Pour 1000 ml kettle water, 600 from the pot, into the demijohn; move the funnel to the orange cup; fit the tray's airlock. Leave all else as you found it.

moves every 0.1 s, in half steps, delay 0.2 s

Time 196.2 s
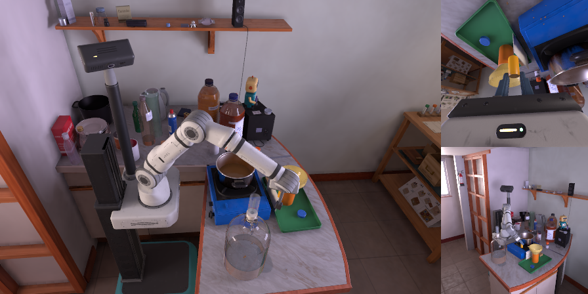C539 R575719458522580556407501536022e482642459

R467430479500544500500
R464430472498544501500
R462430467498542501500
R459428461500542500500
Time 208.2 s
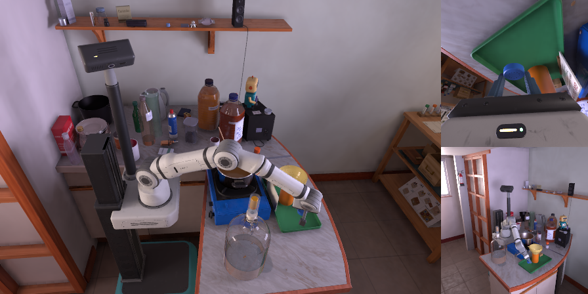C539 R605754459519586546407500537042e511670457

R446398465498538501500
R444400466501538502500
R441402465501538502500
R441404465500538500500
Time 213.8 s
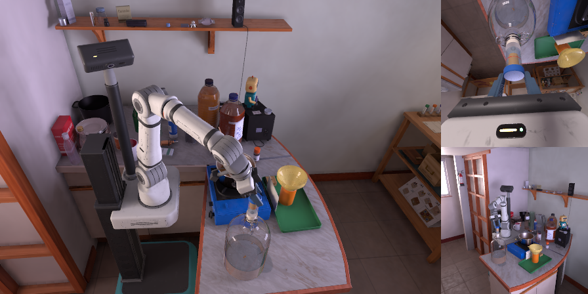C539 R540677405551586499502501600042e443627470

hold
hold
hold
R500498500500500500520
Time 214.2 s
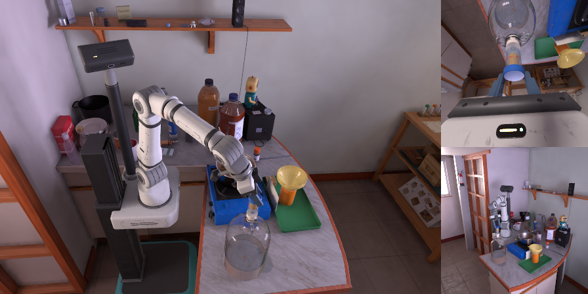C539 R540677405550587499502500600042e443627469

hold
hold
hold
hold
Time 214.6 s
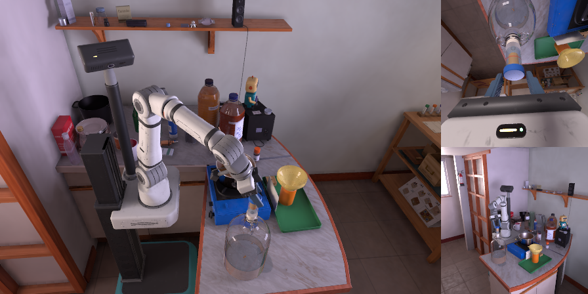C539 R540676405550587499502501600060e443626469

R500502500
hold
hold
hold
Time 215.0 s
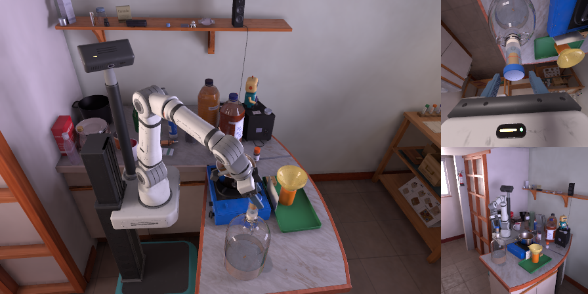C539 R540676405550587499502500600062e444627469

R493480499
R484460503
R475448517
R470452537
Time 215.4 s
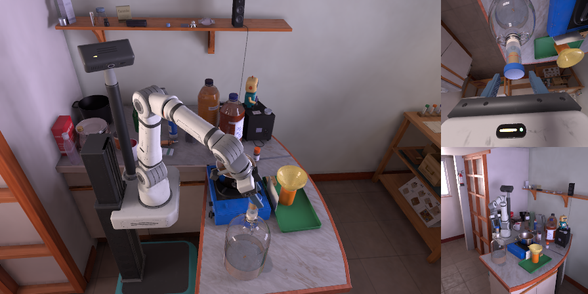C539 R538673405550587499502500600062e443626470

R468458557
R466466572
R466470578
R467474575
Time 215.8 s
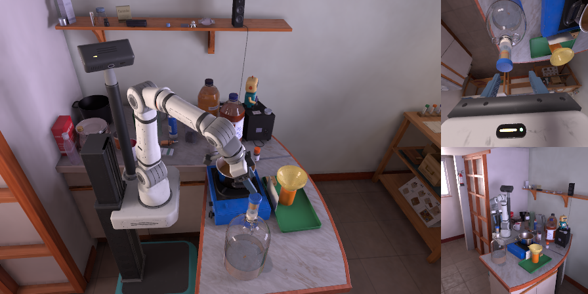C539 R532664415550587499502500600062e435625478

R471478565
R477482552
R487488530
hold
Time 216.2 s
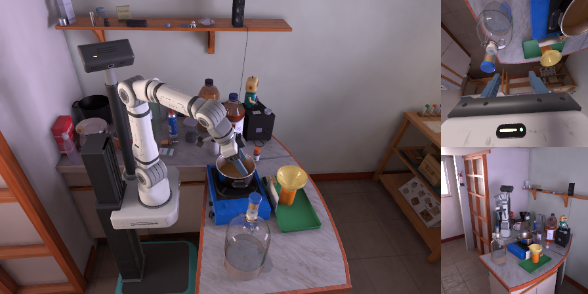C539 R526659429550587499502501600062e425625486

hold
hold
hold
hold
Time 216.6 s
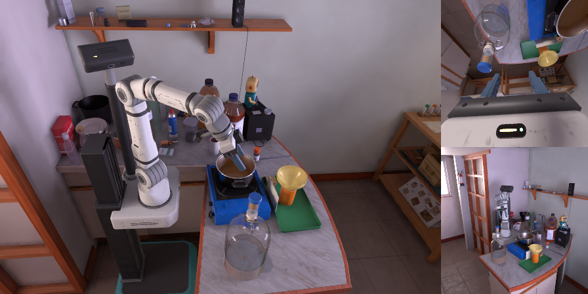C539 R525659430550587499502500600062e425625487

hold
hold
hold
hold
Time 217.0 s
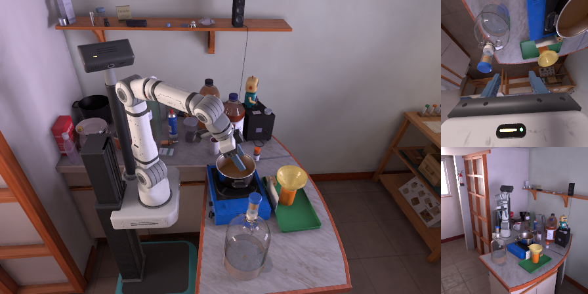C539 R525659430550587499502500600062e425625487

hold
hold
hold
hold
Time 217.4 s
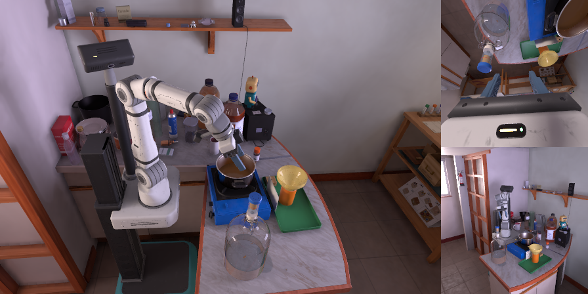C539 R525659430550587499502500600062e425625487

hold
hold
hold
hold
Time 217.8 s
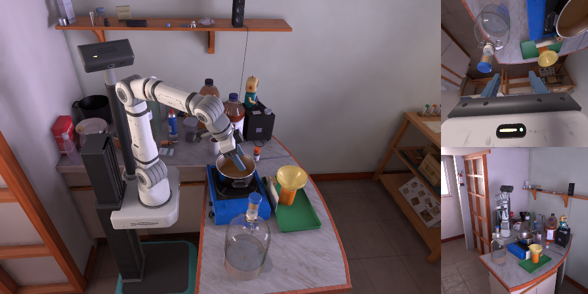C539 R525659430550587499502500600062e425625487

done
